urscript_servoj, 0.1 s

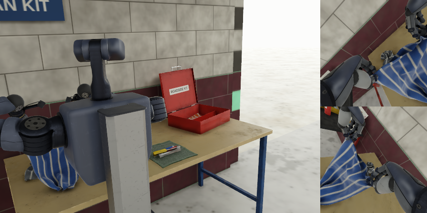R joints 74 23 -62 112 54 -86 43, 511 22 280, 6 5 -100, 82 57 8, 0, tips 16 48 121, 23 58 126, 4 53 124, -12 50 121, -28 53 109. L joints 115 63 -107 127 65 -65 63, 507 219 282, 9 -1 -100, -99 13 -9, 0, tips 16 -43 122, 21 -58 125, 4 -56 124, -12 -52 121, -27 -54 110. Torso joints 730. Base. Camera -813 329 697, 80 -54 -25, -56 -82 -4
servoj([1.2955, 0.3984, -1.0766, 1.9494, 0.9391, -1.4959, 0.7507]) # right
rq_move(255) # right
set_thumb([0.016, 0.048, 0.121]) # right
set_index([0.023, 0.058, 0.126]) # right
set_middle([0.004, 0.053, 0.124]) # right
set_ring([-0.012, 0.050, 0.121]) # right
set_little([-0.028, 0.053, 0.109]) # right
servoj([2.0080, 1.1063, -1.8726, 2.2114, 1.1324, -1.1324, 1.0981]) # left
rq_move(255) # left
set_thumb([0.016, -0.043, 0.122]) # left
set_index([0.021, -0.058, 0.125]) # left
set_middle([0.004, -0.056, 0.124]) # left
set_ring([-0.012, -0.052, 0.121]) # left
set_little([-0.027, -0.054, 0.110]) # left
set_torso([0.730])
set_base([0.000, 0.000, 0.0000])

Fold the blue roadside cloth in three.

set_thumb([0.019, 0.068, 0.110]) # right
set_index([0.020, 0.041, 0.119]) # right
set_middle([0.005, 0.047, 0.121]) # right
set_ring([-0.013, 0.050, 0.121]) # right
set_little([-0.028, 0.054, 0.109]) # right
set_thumb([0.019, -0.064, 0.111]) # left
set_index([0.020, -0.042, 0.119]) # left
set_middle([0.004, -0.050, 0.121]) # left
set_ring([-0.012, -0.053, 0.121]) # left
set_base([0.000, 0.000, -0.0001])
